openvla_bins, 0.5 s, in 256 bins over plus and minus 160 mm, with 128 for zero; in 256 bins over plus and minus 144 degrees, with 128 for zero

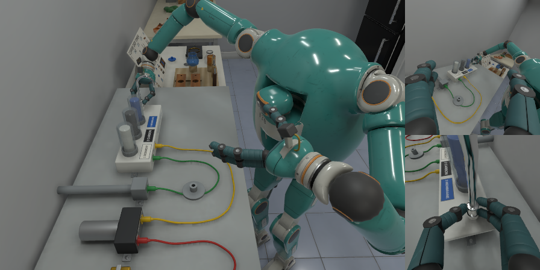R -273 -151 1237, -13 96 -23, -99 -11 12, 14, tips 0 -16 144, 12 15 146, -12 15 145. L 86 -11 569, -60 -44 67, 76 -58 31, 126, tips 0 75 145, 12 -74 147, -12 -74 147. Base. Camera 1554, -2 -78 -63

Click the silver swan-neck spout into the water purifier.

136 93 135 128 128 128 44 128 116 131 128 140 130 128 139 130 128 128 128 128 128 128 255 128 128 128 128 128 128 128 128 128 128 128 128
